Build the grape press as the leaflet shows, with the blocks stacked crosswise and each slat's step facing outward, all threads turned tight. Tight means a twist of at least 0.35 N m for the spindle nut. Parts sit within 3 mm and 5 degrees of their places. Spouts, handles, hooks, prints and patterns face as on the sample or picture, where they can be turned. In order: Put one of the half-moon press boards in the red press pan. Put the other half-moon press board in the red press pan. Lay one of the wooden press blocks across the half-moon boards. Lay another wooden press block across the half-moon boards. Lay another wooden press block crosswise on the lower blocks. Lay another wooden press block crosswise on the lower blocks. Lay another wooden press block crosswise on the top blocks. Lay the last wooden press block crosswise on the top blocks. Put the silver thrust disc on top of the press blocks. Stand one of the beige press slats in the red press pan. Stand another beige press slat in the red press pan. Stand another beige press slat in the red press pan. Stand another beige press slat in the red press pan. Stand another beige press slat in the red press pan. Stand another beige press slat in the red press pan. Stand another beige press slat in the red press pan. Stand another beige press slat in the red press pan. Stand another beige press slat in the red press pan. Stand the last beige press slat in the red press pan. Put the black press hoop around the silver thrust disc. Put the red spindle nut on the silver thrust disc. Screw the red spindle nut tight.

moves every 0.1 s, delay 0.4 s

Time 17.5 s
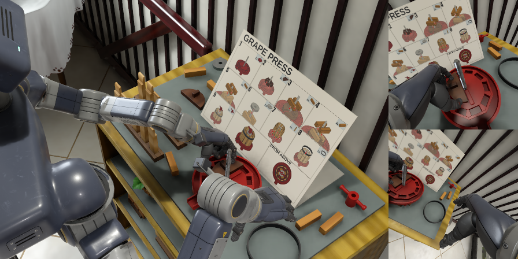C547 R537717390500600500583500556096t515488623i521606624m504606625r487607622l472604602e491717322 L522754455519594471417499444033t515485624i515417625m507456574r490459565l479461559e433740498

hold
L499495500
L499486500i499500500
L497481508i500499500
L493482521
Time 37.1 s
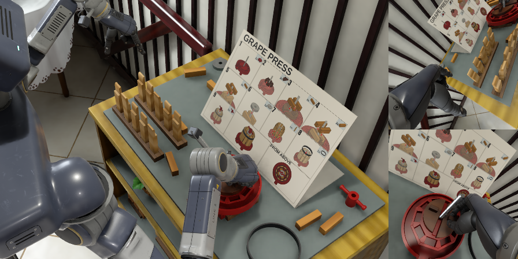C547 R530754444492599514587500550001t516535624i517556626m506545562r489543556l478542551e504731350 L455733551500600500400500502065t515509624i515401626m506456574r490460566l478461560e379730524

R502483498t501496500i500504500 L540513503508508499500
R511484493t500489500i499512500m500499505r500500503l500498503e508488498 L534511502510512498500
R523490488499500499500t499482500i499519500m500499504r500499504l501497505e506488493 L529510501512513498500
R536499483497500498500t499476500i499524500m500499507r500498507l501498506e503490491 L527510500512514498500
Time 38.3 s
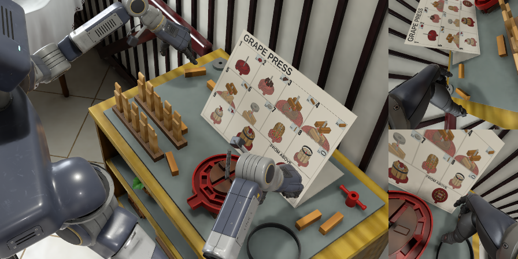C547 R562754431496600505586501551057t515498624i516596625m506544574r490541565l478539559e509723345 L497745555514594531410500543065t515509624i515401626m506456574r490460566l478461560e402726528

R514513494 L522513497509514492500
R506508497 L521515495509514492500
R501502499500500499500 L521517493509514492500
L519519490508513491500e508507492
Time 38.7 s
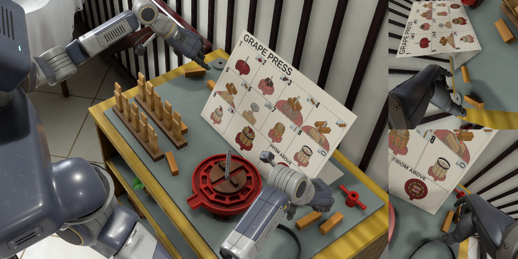C547 R578760425499600500586501551058t515497624i516597625m506544574r490541566l479539560e511721347 L508750556530586540421499561065t515509624i515401626m506456574r490460566l478461560e406728526

L517520488507512491500
L512519487505509494500
L508515488503506497500
L504507493
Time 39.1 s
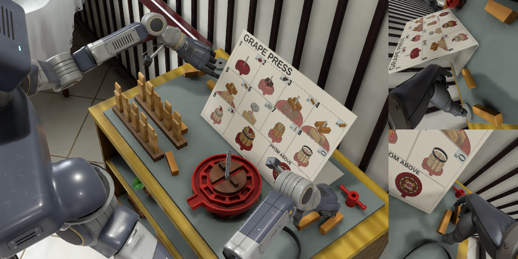C547 R580763424500600500586500551058t515497624i516597625m506544574r490541566l479539560e510722348 L519757553549576542435500576065t515509624i515401626m506456574r490460566l478461560e410731523

hold
L498499500500500499500
hold
hold
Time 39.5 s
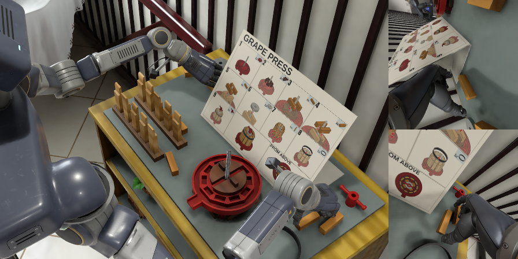C547 R580763424500600500586500551058t515497624i516597625m506544574r490541566l479539560e510722348 L523763548557571541442499582065t515509624i515401626m506456574r490460566l478461560e412734519

hold
hold
hold
hold
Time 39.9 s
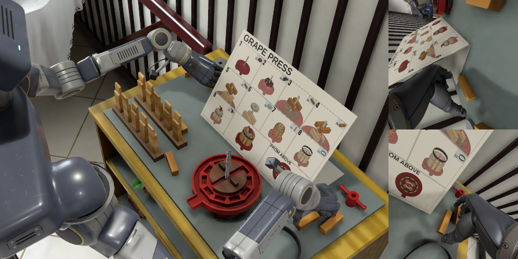C547 R579763424500600500586500551058t515497624i516597625m506544574r490541566l479539560e510722348 L523763549558571541442500582065t515509624i515401626m506456574r490460566l478461560e411734519

L498499500
hold
L499499500
hold
Le500496505
Le496491510
Le495486513
R499499500 Le495484513
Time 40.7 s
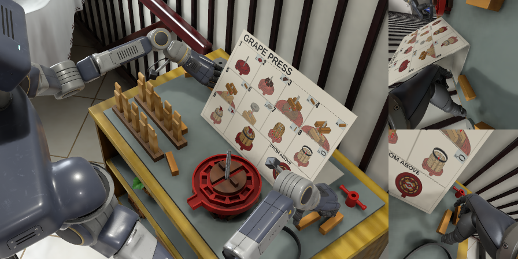C547 R579763424500600500586500551058t515497624i516597625m506544574r490541566l479539560e510722348 L523763549558571541442500582065t515509624i515401626m506456574r490460566l478461560e411734519

Le496484513
Le497484512
Le498486510
hold
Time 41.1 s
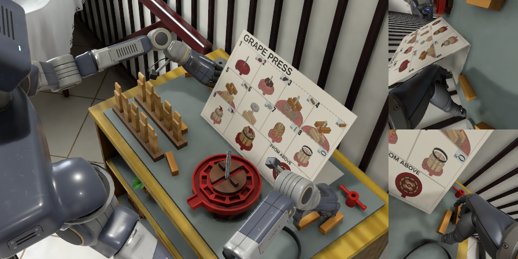C547 R579762424500600500586500551058t515497624i516597625m506544574r490541566l479539560e510722348 L523763549558571541442500582065t515509624i515401626m506456574r490460566l478461560e409731523

hold
hold
hold
L499509499t500496501i500499500
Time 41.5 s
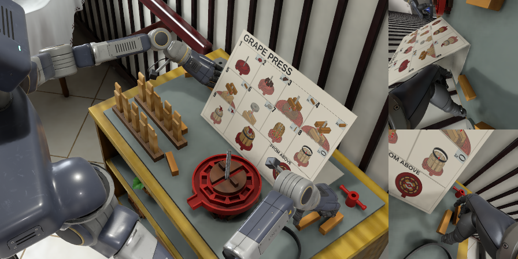C547 R579763424500600500586500551058t515497624i516597625m506544574r490541566l479539560e511722348 L523763549558571541442500582065t515509624i515401626m506456574r490460566l478461560e407724528

L499518499t500486501i500508500
L499519498t500486501i500509500
L498514498t500489500i500509499
L498507499t500497499i500507499
Lt501500500i500499500
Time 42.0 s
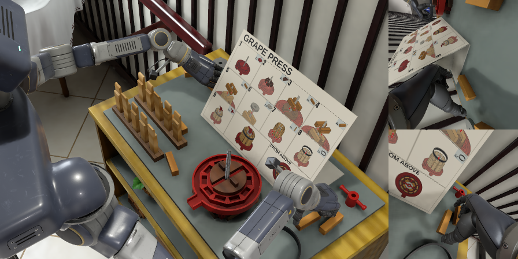C547 R579763424500600500586500551058t515497624i516597625m506544574r490541566l479539560e511722348 L523766549558571541442500582063t515507624i515401626m506456574r490460566l478461560e408726527

Lt501494501i500504501m500500498r500499498l501499499
Lt502487501i501510501m500500497r500500497l501499497
Lt501486500i501513500m500500497
Li501513500m500500497r500500497l501500497
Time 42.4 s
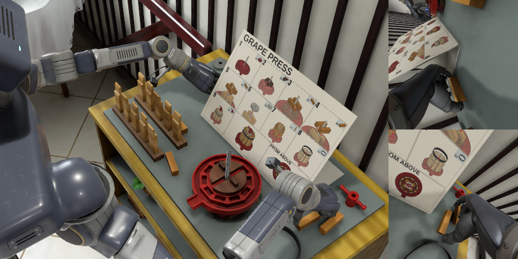C547 R579763424500600500586500551058t515497624i516597625m506544574r490541566l479539560e511722348 L523771548558570541442500582047t514496624i515411625m506456574r490460566l478461560e408728525

Lt501487499i501514500m500500497r500500497
Li501513500m500500497r500500497l500500498
Lm500500497r500500497l500500498
L499498500
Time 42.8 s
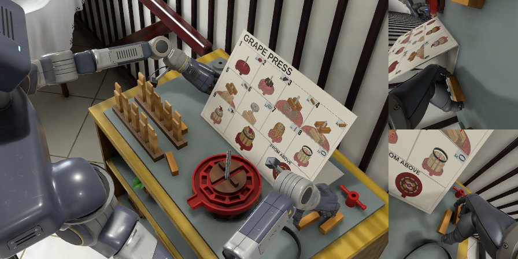C547 R579763424500600500586500551058t515497624i516597625m506544574r490541566l479539560e511722348 L523771548558571541442500582045t515494625i515411626m506456570r490460562l479460556e408728525

L498489501m500500497r500499497l500499498
L497478503e498488508
L495465506m500500497l500499498e496481512
L492455509e495479513
L491449510m500499498r500499499l500499499e495477513
L491449508e496476513
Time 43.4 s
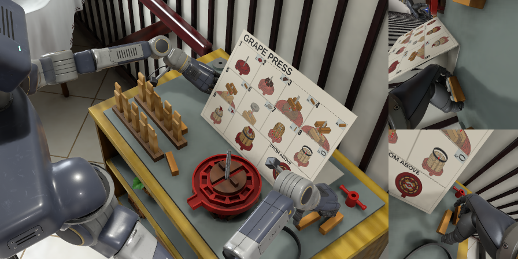C547 R580763424500600500586500551058t515497624i516597625m506544574r490541566l479539560e511722348 L523768549558571541442500582045t515494624i515411626m506456566r490460558l478460553e407726527

L492450500e495477511
L493453491r500499499e495477510
L494460478e494482507
L495469466e494487505
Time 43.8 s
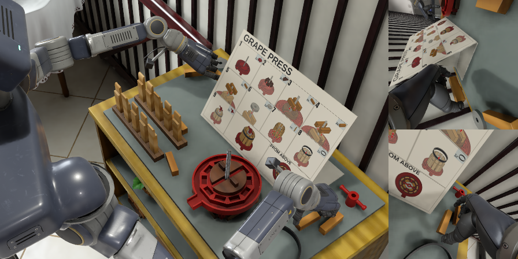C547 R579763424500600500586500551058t515497624i516597625m506544574r490541566l479539560e510722348 L520752552558571541442500582045t515494624i515411626m506456563r490459557l478459551e404719531

L498480455e497492503
L500488450e500494502
L501493448e503493502
L501494447e506492502
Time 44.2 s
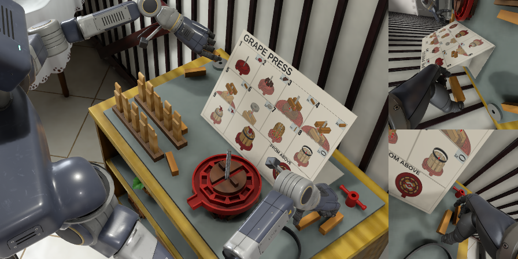C547 R579763424500600500586500551058t515497624i516597625m506544574r490541566l479539560e510722348 L517730547558571541442500582046t515494624i515411626m506455563r490458556l478458551e400708536

L500495447499501500500e510493501
L500495447
L500496447
L500496447
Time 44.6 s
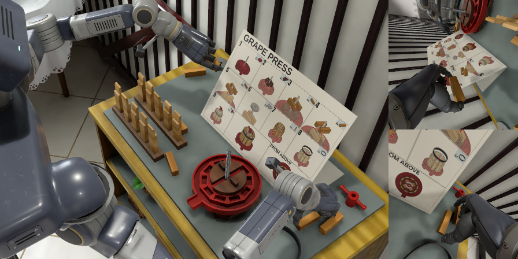C547 R579763424500600500586500551058t515497624i516597625m506544574r490541566l479539560e511722348 L517726525558571541442499582046t515494624i515411626m506455563r490458556l478458551e401705537

L500496448
L501495448e530494494
L501495448500501500500
L500495447
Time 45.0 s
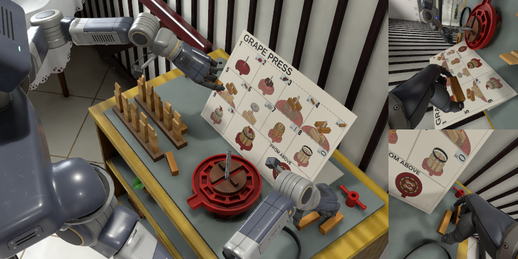C547 R579763424500600500586500551058t515497624i516597625m506544574r490541566l479539560e511722348 L517724502558571540443500582046t515494624i515411626m506455563r490458556l478458551e408702537

L499496447
L500496448
L500499448
L500504449e537500475
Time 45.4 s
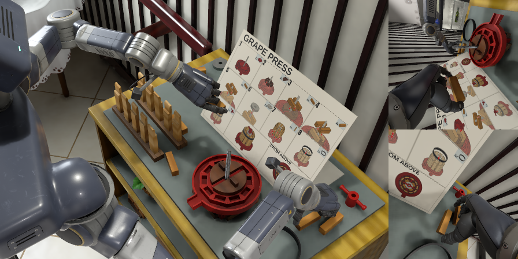C547 R580763424500600500586500551058t515497624i516597625m506544574r490541566l479539560e511722348 L518722479558571540444500583046t515494624i515411626m506455563r490458556l478458551e422700533

L499514456e529504477
L499523466e520511480
L499534480e508520486
L499542492e497525493
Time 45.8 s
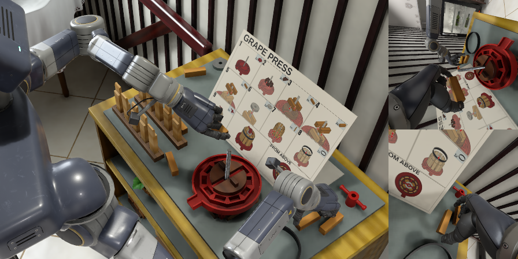C547 R580763424500600500586500551058t515497624i516597625m506544574r490541566l479539560e511722348 L518721456558571540444500583046t515494624i515411626m506455563r490458556l478458551e439700522

L500542499e492525497
L501536502e491521499
L502527503
L503519504
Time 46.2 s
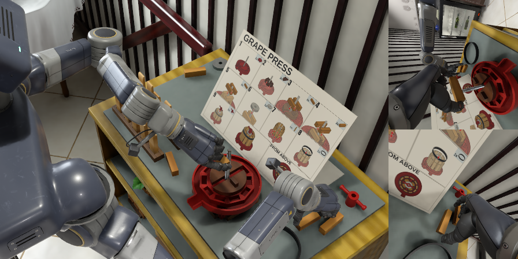C547 R580763424500600500586500551058t515497624i516597625m506544574r490541566l479539560e511722348 L519733444558571540443500582046t515494624i515411626m506455563r490458556l478458551e444707516

L502510503
hold
hold
hold
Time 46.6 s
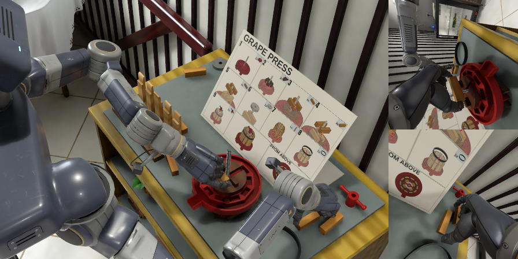C547 R580763424500600500586500551058t515497624i516597625m506544574r490541566l479539560e511722348 L520748444558571540444500583046t515494624i515411626m506455563r490458556l478458551e441715515

hold
L501503502
L503508504501501499500
L502509504
L500507502
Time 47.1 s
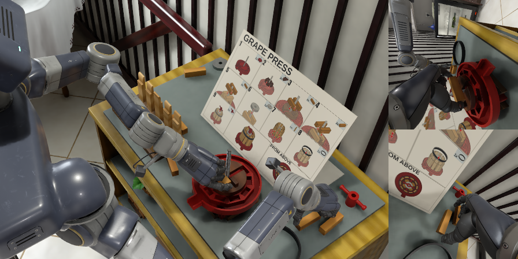C547 R580763424500600500586500551058t515497624i516597625m506544574r490541566l479539560e511722348 L520750445558571540444500583046t515494624i515411626m506455563r490458556l478458551e441715515

hold
hold
L499500500
hold
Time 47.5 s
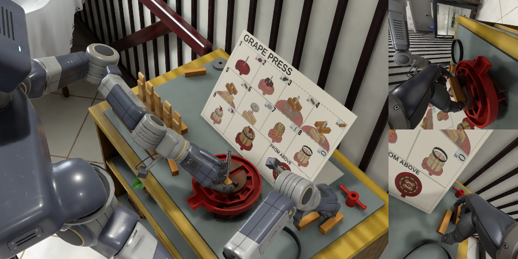C547 R580763424500600500586500551058t515497624i516597625m506544574r490541566l479539560e511722348 L522753446559570540444500583046t515494624i515411626m506455563r490458556l478458551e439717515

Lt500490500i501510500r500499500
L498499500t500497500i500503500r500499500
Lt500501500i500499500r500501500
Lt500502500i500498500r500501500
Lt500503500i500497500
Lt500504500i500496500
L499499501t500509500i500493500m500501505r500500503l501502502
Lm500501506r500501504l501503503
Li500497500m500500506r500501507l501502506
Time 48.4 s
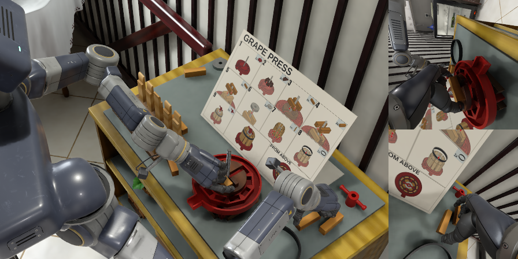C547 R580763424500600500586500551058t515497624i516597625m506544574r490541566l479539560e511722348 L522753446559570540444500583050t515496624i515408626m506455563r490458556l478458551e439717515

Li500499500m500500506
Lm500500505r500501504l500500503
Lm500500504r500500502l500500502
Lr500500502l500500502
hold
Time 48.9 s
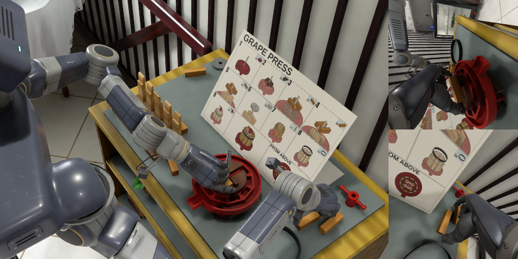C547 R580763424500600500586500551058t515497624i516597625m506544574r490541566l479539560e511722348 L522753446559570540444500583062t515505624i515401626m506456569r491459562l479461556e439717516

hold
L498491500t500504499i500497499
L497482501
L489478506499500502500t500503500
L480479514497500504500i500499500e489484517
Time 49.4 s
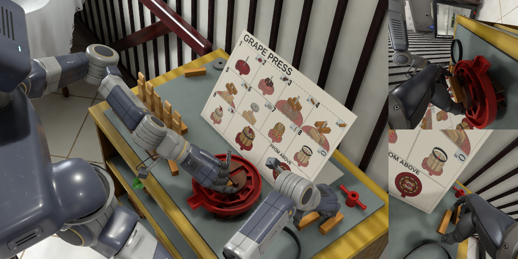C547 R580763424500600500586500551058t515497624i516597625m506544574r490541566l479539560e511722348 L522753446559570540444500583062t515505624i515401626m506456574r491460566l479461559e439717516

L471482524495500507500e476483526
L465486533493500511500e465482530
L464488537491500513500e458482530
L466490540491500514500e455482527
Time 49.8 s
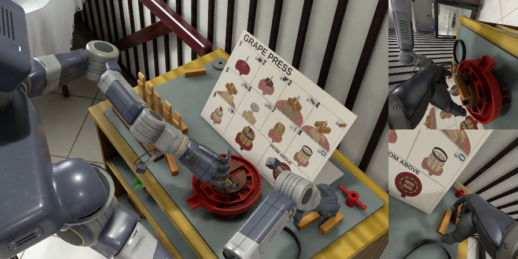C547 R580763424500600500586500551058t515497624i516597625m506544574r490541566l479539560e511722348 L519746448558572539445499583067t515509624i515398625m506456574r491460566l479461559e438712520

L471490543491501514500e455481522
L476490546490501514500
L482490550490500515500
L488490552490500515500
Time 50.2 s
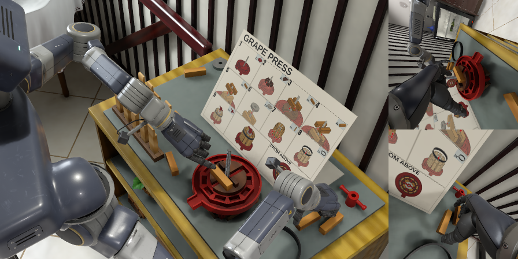C547 R579763424500600500586500551058t515497624i516597625m506544574r490541566l479539560e510722348 L505741462545584530445500583067t515509624i515397625m506456574r491460566l479461559e420704532

L494492553490500515500
L499496552491500514500
L501505547491501513500
L501516541492501513500e511501498
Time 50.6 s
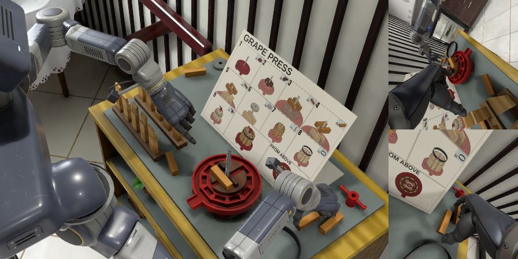C547 R579763424500600500586500551058t515497624i516597625m506544574r490541566l479539560e511722348 L495737482526595518446499584067t515509624i515398625m506456574r491460566l479461559e405700538

L501530531492500513500e516506496
L501540521493500512500e519513493
L500543511494501510500e519516492
L500538504495501508500e517514492
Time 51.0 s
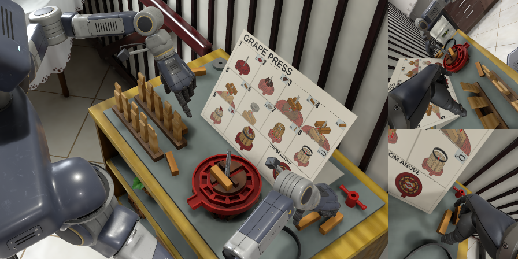C547 R580763424500600500586500551058t515497624i516597625m506544574r490541566l479539560e511722348 L494738503506600503447501585067t515509624i515398625m506456574r491460566l479461559e406701537

L500530501497500506500e513511493
L499521500
L499511500500500501500
hold
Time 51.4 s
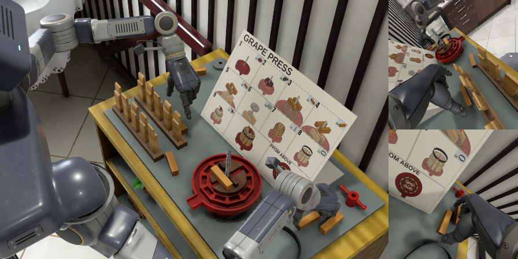C547 R580763424500600500586500551058t515497624i516597625m506544574r490541566l479539560e511722348 L494755511489599493447501585067t515509624i515398625m506456574r491460566l479461559e413707534

hold
hold
L504492495500496500500t500491501i500508501
L510486491500492500500t500487501i500512501
